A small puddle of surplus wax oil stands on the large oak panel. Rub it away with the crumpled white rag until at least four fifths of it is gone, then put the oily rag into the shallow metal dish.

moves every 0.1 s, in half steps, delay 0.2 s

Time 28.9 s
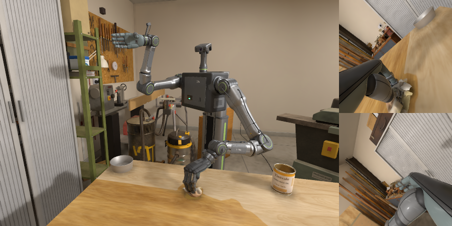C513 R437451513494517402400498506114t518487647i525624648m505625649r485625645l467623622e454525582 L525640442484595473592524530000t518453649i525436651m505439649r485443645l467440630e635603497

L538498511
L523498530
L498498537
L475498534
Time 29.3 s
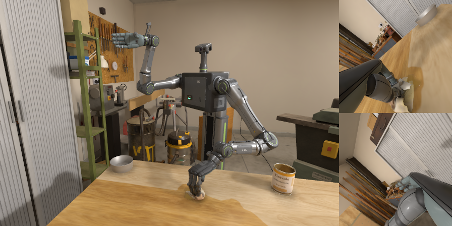C513 R437451513494517402400497506114t518487647i525624648m505625649r485625645l467623622e454525582 L531640438484595473592524530000t518453649i525436651m505439649r485443645l467440630e641598494

L459496516
L452496499
L463496478
L480498467
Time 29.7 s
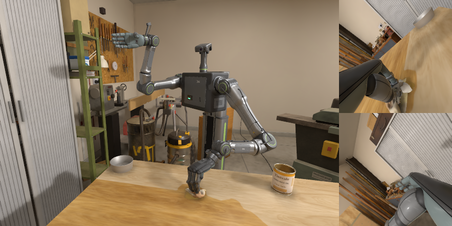C513 R437451513494517402400498506114t518487647i525624648m505625649r485625645l467623622e454525582 L529640443484595473592524530000t518453649i525437651m505439649r485443645l467440630e640602498

L510498470
L527496479
L527496492
hold
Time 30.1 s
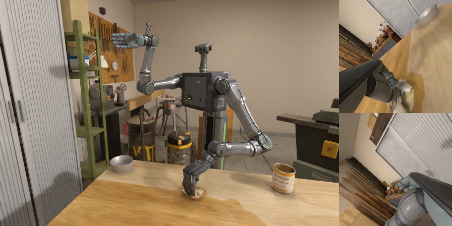C513 R437451512494517402400498506114t518487647i525624648m505625649r485625645l467623622e454525582 L525640438484595473592524530000t518453649i525436651m505439649r485443645l467440630e634602495

hold
hold
hold
L501498502
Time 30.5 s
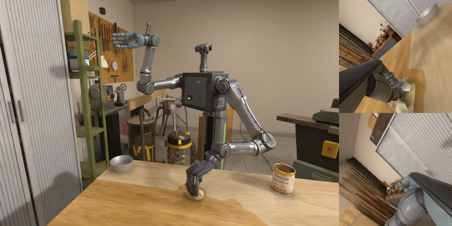C513 R437451513494517402400497506114t518487647i525624648m505625649r485625645l467623622e454525582 L528640437484595473592524530000t518453649i525436651m505439649r485443645l467440630e637600494

hold
hold
L501498502
hold
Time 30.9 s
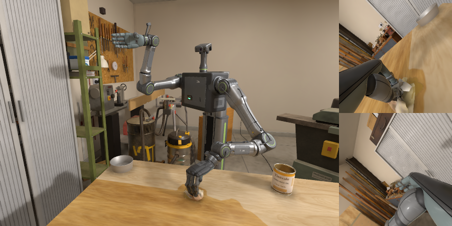C513 R437451513494517402400498506114t518487647i525624648m505625649r485625645l467623622e454525582 L528640437484595473592524530000t518453649i525436651m505439649r485443645l467440630e637600494

L501498502
hold
L501498502
hold
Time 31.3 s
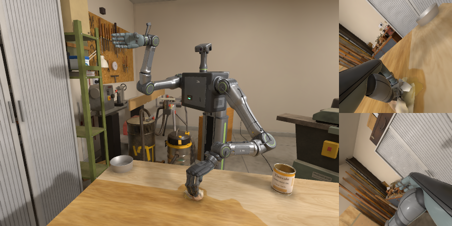C513 R437451513494517402400498506114t518487647i525624648m505625649r485625645l467623622e454525582 L528640437484595473592524530000t518453649i525436651m505439649r485443645l467440630e637600494

L512496509
L530490520
L535486536
L521482552
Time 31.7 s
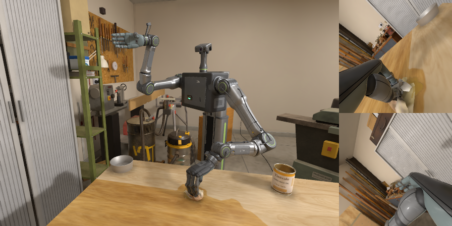C513 R437451513494517402400498506114t518487647i525624648m505625649r485625645l467623622e454525582 L528640437484595473592524530000t518453649i525436651m505439649r485443645l467440630e638600494

L491486552
L460492543
L442496516
L435498487
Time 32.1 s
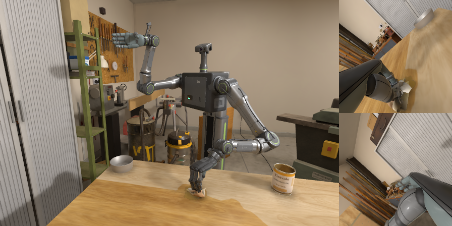C513 R437451513494517402400497506114t518487647i525624648m505625649r485625645l467623622e454525582 L532638444484595473592524530000t518453649i525436651m505439649r485443645l467440630e643599497

L449496459
L474496442
L507496442
L537496457
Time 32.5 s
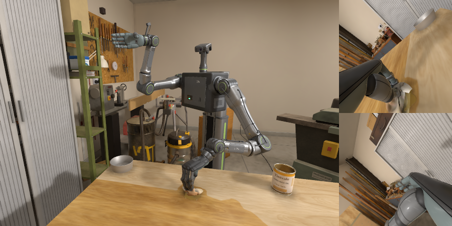C513 R437451513494517402400498506114t518487647i525624648m505625649r485625645l467623622e454525582 L522638443484595473592524530000t518453649i525436651m505439649r485443645l467440630e632605497

L555496483500500500500
L560496517
L545496546
L521496567
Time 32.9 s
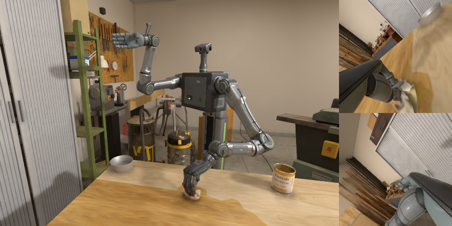C513 R437451512494517402400497506114t518487647i525624648m505625649r485625645l467623622e454525582 L526638435484595473592524530000t518453649i525436651m505439649r485443645l467440630e635599492

L490498570
L460498560
L441498532
L436498501
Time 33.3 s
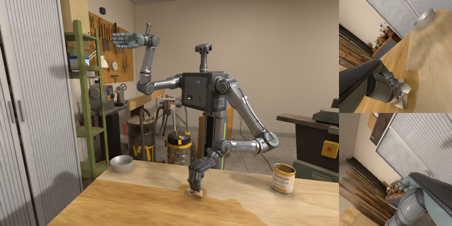C513 R437451513494517402400497506114t518487647i525624648m505625649r485625645l467623622e454525582 L531637444484595473592524530000t518453649i525436651m505439649r485443645l467440630e642600497

L451498472
L478496451
L510496450
L541496461
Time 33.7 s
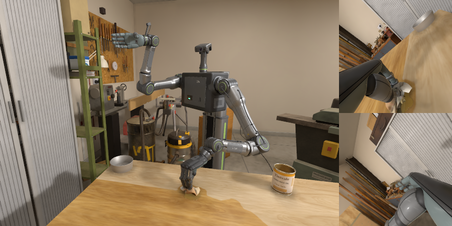C513 R437451513494517402400498506114t518487647i525624648m505625649r485625645l467623622e454525582 L521638446485595473592523530000t518453649i525436651m505439649r485443645l467440630e631606499

L559496488
L563496517
L548498547
L523498568
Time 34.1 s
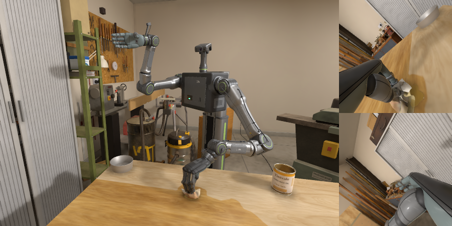C513 R437451512494517402400497506114t518487647i525624648m505625649r485625645l467623622e454525582 L525637439485595474592523530000t518453649i525436651m505439649r485443645l467440630e635601494

L492498569
L462498556
L445498529
L440498497
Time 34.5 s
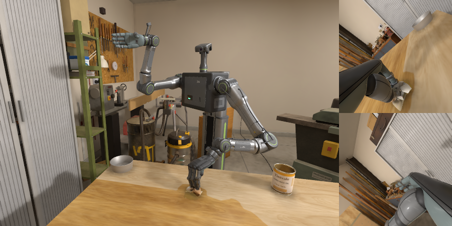C513 R437451513494517402400497506114t518487647i525624648m505625649r485625645l467623622e454525582 L530637448484595473592524530000t518453649i525436651m505439649r485443645l467440630e642601499

L456496468
L480496447
L513496445
L542496456
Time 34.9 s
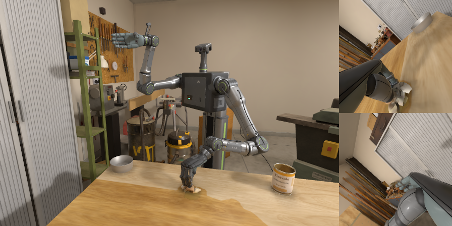C513 R437451513494517402400498506114t518487647i525624648m505625649r485625645l467623622e454525582 L521638449484595473592524530000t518453649i525436651m505439649r485443645l467440630e632607501

L561498481
L567498512
L550496540
L526496561
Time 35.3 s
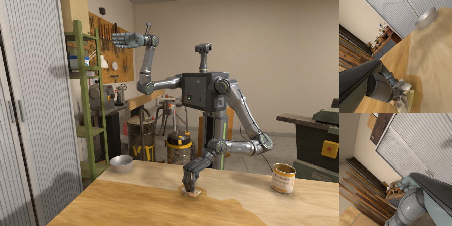C513 R437451512494517402400497506114t518487647i525624648m505625649r485625645l467623622e454525582 L526638441485595474592523530000t518453649i525436651m505439649r485443645l467440630e636601495

L493496560
L465498549
L446498521
L442498489
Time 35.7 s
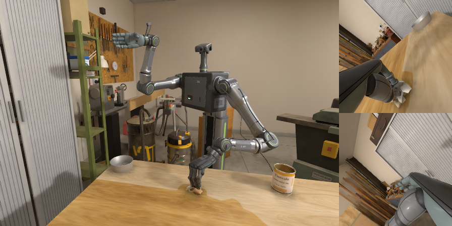C513 R437451513494517402400497506114t518487647i525624648m505625649r485625645l467623622e454525582 L532637449484595473592524530000t518453649i525436651m505439649r485443645l467440630e644601500

L457498460
L481496439
L513496438
L543496447
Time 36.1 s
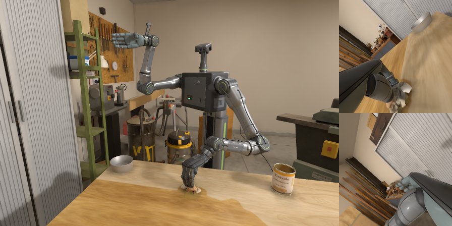C513 R437451513494517402400498506114t518487647i525624648m505625649r485625645l467623622e454525582 L523638449485595473592523530000t518453649i525436651m505439649r485443645l467440630e633606500

L561498474
L566498505
L551496534
L525496553
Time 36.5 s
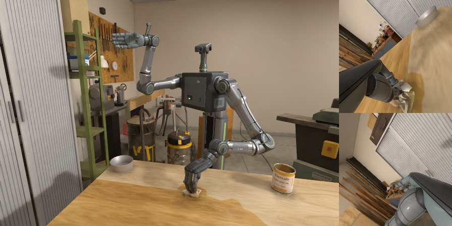C513 R437451512494517402400497506114t518487647i525624648m505625649r485625645l467623622e454525582 L528638439485595474592523530000t518453649i525436651m505439649r485443645l467440630e638600494

L492496556
L463498543
L445498517
L439498486
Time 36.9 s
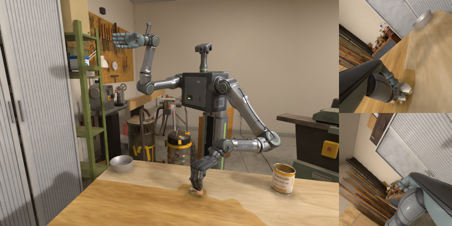C513 R437451513494517402400497506114t518487647i525624648m505625649r485625645l467623622e454525582 L533637446484595473592524530000t518453649i525436651m505439649r485443645l467440630e645599498

L455498457
L477496437
L511496434
L540496447
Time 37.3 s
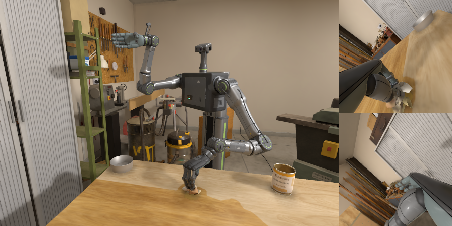C513 R437451513494517402400498506114t518487647i525624648m505625649r485625645l467623622e454525582 L524638446485595473592523530000t518453649i525436651m505439649r485443645l467440630e634604498

L558498474
L564498505
L547496532
L523496553
